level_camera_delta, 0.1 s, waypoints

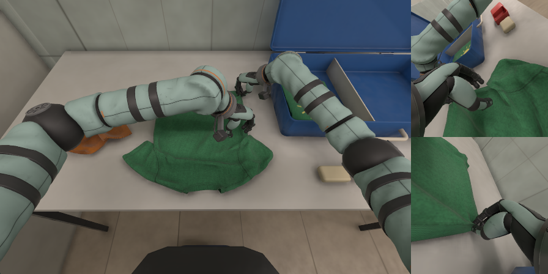R 134 470 499, -4 99 10, -71 -10 70, 0, tips 14 37 103, 18 48 105, 3 43 103. L 92 415 290, 1 100 0, -91 1 -41, 34, tips 12 -16 104, 18 -62 105, 3 -62 105. Base. Head 0 44. Camera 495, 0 84 55, 100 0 0

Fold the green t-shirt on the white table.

R500500500500500500501t501509496i499490497m500501500 L580520465501523497501t500500500i500500500m500500500 B500500500 E498497
